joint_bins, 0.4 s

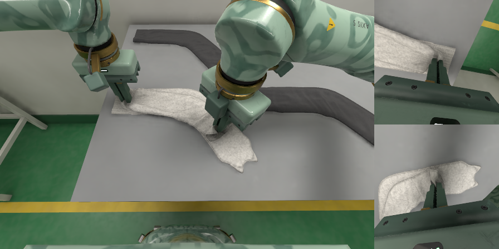R joints 106 27 -74 127 -133 129 106, 427 -74 175, -1 1 -100, -80 -60 0, 4. L joints 126 42 -99 116 131 -103 105, 515 159 164, 0 0 -100, 1 100 0, 3. Torso joints 99. Base. Head 0 60. Camera 256 0 472, 50 0 -87, 0 -100 0

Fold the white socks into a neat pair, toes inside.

130 122 125 114 127 125 122 4 128 128 128 128 128 128 128 0 128 128 128 128 128 128
